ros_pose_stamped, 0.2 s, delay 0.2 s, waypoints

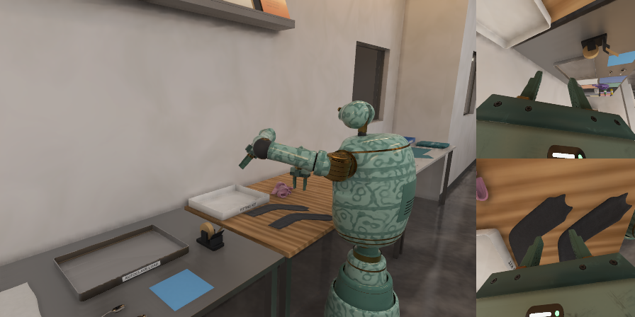R 458 -108 142, 1 -1 -100, -99 -13 -1, 51. L 595 243 317, 35 57 -74, -78 62 11, 51. Base. Camera -474 1359 706, 68 -70 -22, -71 -70 -1
right_pose: {position: {x: 0.4581, y: -0.1078, z: 0.1422}, orientation: {x: -0.750, y: 0.661, z: -0.005, w: 0.000}}
right_gripper: {position: 0.0514}
left_pose: {position: {x: 0.5945, y: 0.2431, z: 0.3165}, orientation: {x: -0.388, y: 0.849, z: 0.201, w: 0.298}}
left_gripper: {position: 0.0513}
base: {forward: 0.0000, left: 0.0000, turn_left: 0.000}

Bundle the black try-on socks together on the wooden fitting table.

right_pose: {position: {x: 0.4604, y: -0.1064, z: 0.1427}, orientation: {x: -0.759, y: 0.651, z: -0.004, w: 0.000}}
left_pose: {position: {x: 0.5935, y: 0.2495, z: 0.3162}, orientation: {x: -0.420, y: 0.834, z: 0.215, w: 0.287}}
base: {forward: 0.0000, left: 0.0003, turn_left: 0.000}
